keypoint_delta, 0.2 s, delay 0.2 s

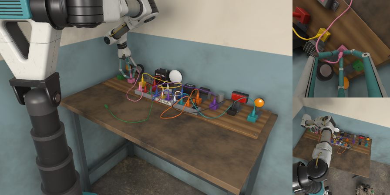R -108 549 1387, 19 97 14, -88 11 46, 17, tips 0 -15 200, 13 7 200, -13 8 199. Base. Camera 608, -1 46 89, 100 1 0

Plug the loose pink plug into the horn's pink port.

R503494504490503494499501491t500500500i500500500m500499500 B500500500
